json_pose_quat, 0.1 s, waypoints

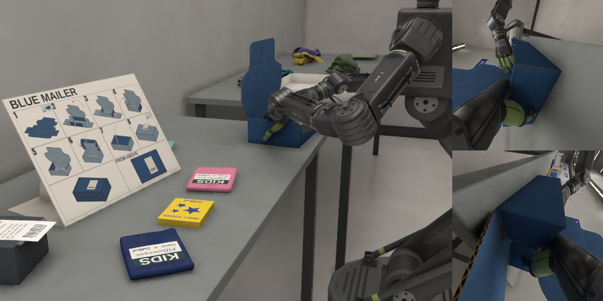R 468 -134 48, 87 -8 -49, 9 100 1, 0, tips 15 44 122, 21 57 122, 4 56 119, -12 73 122, -28 75 109. L 469 117 31, 59 -21 -78, 18 98 -13, 5, tips 18 -37 125, 22 -56 122, 4 -57 121, -13 -65 121, -27 -67 109. Base. Camera 55 1624 466, 33 -90 -30, -94 -34 -1
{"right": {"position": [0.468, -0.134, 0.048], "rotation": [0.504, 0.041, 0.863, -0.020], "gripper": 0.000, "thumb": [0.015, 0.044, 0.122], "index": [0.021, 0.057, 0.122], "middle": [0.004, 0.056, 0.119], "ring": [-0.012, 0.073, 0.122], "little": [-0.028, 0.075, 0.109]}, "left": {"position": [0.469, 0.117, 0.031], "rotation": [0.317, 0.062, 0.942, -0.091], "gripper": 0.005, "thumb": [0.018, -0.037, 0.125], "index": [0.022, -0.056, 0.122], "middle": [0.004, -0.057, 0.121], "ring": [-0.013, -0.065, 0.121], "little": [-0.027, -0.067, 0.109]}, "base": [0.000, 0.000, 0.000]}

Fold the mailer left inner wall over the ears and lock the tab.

{"right": {"position": [0.467, -0.134, 0.042], "rotation": [0.499, 0.039, 0.865, -0.020], "thumb": [0.015, 0.043, 0.122], "index": [0.021, 0.056, 0.122], "middle": [0.004, 0.055, 0.119], "ring": [-0.013, 0.073, 0.122]}, "left": {"position": [0.469, 0.116, 0.025], "rotation": [0.326, 0.064, 0.939, -0.092], "gripper": 0.000, "thumb": [0.016, -0.058, 0.116], "index": [0.021, -0.047, 0.118], "middle": [0.005, -0.046, 0.116], "ring": [-0.013, -0.065, 0.122]}, "base": [0.000, 0.000, 0.001]}
